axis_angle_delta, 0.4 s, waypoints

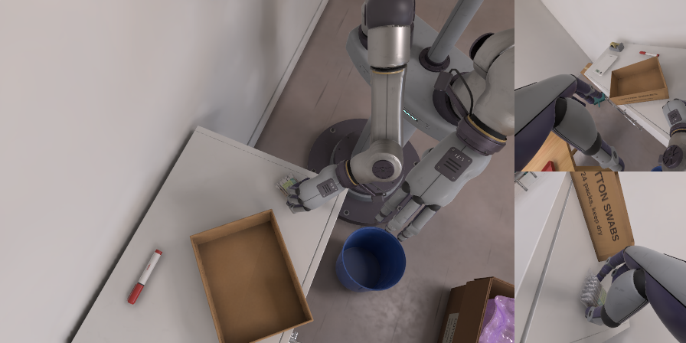R 562 73 22, 10 -52 -85, 99 3 10, 22, tips 17 20 137, 25 81 138, 6 35 96, -11 30 85. L 509 260 336, 0 0 -100, -99 -16 0, 106, tips 17 12 136, 28 -115 137, 6 -116 138, -18 -116 134. Camera 844 284 980, -23 -31 -92, -79 62 -1

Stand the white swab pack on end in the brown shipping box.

right position: -0.7 0.2 0.1; rotation: -0.70 -0.18 0.69 16.7; gripper: 2.0; thumb: 0.0 0.2 0.0; index: 0.0 -0.1 0.0; middle: 0.0 0.0 0.1; ring: 0.0 0.0 0.0
left position: 0.0 0.0 0.0
